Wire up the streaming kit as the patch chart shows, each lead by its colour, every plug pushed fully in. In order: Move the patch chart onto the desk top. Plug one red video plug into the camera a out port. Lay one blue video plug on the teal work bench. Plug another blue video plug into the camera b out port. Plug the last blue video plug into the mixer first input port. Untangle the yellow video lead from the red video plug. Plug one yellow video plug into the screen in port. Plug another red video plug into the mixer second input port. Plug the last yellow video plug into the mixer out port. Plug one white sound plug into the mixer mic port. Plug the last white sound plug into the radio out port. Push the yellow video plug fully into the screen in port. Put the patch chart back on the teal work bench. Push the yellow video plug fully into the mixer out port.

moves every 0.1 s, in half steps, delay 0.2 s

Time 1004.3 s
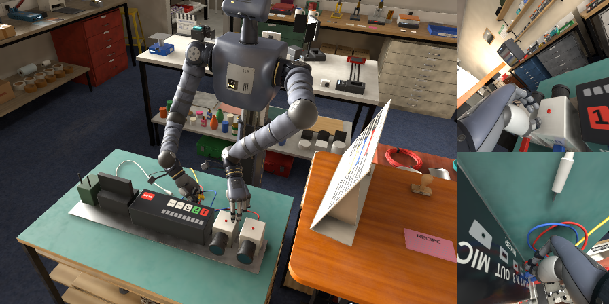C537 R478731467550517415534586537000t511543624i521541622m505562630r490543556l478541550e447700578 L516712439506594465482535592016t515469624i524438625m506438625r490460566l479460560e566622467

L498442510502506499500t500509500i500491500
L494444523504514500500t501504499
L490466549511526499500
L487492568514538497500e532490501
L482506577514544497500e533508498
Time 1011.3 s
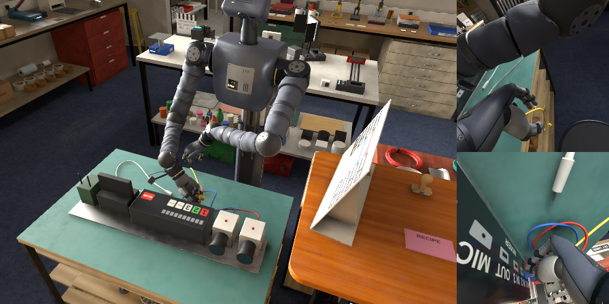C537 R478731467550517415534586537000t511543623i522541622m506562631r490543556l478542550e447700578 L471734545507597523598489516034t515478624i524429625m506429625r490460566l479460560e545661481

hold
hold
hold
hold
hold
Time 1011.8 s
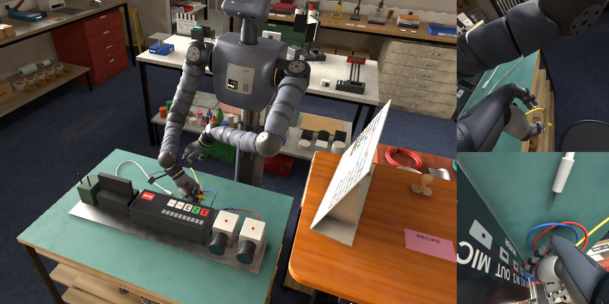C537 R478731467550517415534586537000t511543623i522541622m506562631r490543556l478542550e447700578 L471734545507597523598489516034t515478624i524429625m506429625r490460566l479460560e545661481

hold
hold
hold
hold
hold
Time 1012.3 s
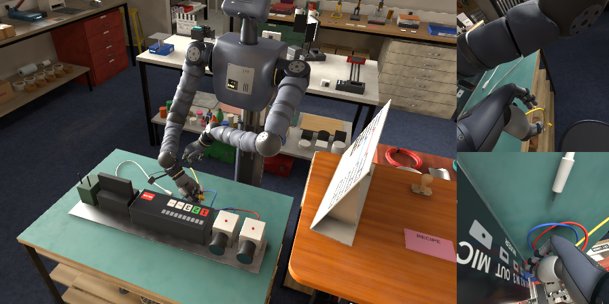C537 R478731467550517415534586537000t511543623i522541622m506562631r490543556l478542550e447700578 L471734545507597523598489516034t515478624i524429625m506429625r490460566l479460560e545661481

hold
hold
Rt505514495
hold
hold
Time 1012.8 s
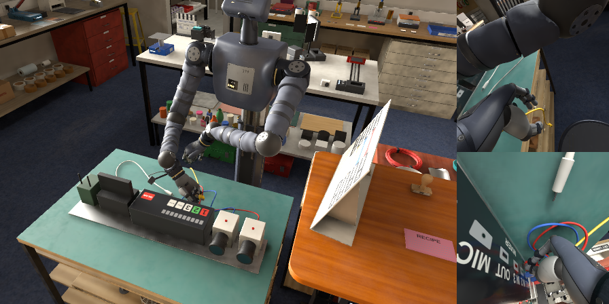C537 R478731467550517415534586537000t511543623i522541622m506562631r490543556l478542550e447700578 L471734545507597523598489516034t515478624i524429625m506429625r490460566l479460560e545661481

hold
hold
L500498479493500499500t500495500i500505500m500505500
L502496458487498500500
L505494441484496500500i500505500m500505500
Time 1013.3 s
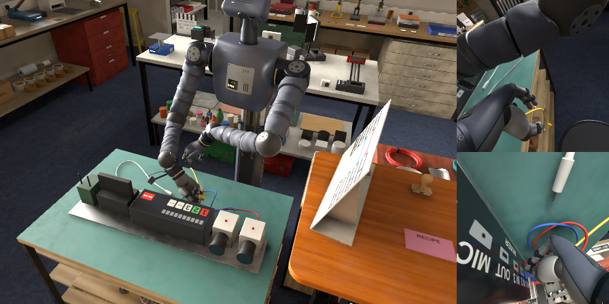C537 R478731467550517415534586537000t511543623i522541622m506562631r490543556l478542550e447700578 L471734545507597523598489516034t515478624i524429625m506429625r490460566l479460560e545661481

L506494435482494501500t501496499m500502499
L505500445484494500500t501489497i499506498m500505498r500500498l500500498
L503506462488496499500t500498500i500502500m500502500r499500500l500501500
L501514477491498500500t501493499i500504499m500504499r500500498l500500498
L501520488t500506502i501497501m500498501r500500501l500500501
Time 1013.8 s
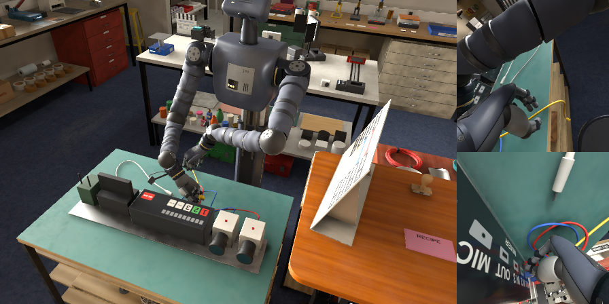C537 R479731467550517415534586537000t511543623i522541622m506562631r490543556l478542550e447700578 L472733529506600508597492522016t515467623i523437625m506436624r490460565l479460559e548656477

L498524496t500504501
L497522499
L500514500
hold
hold
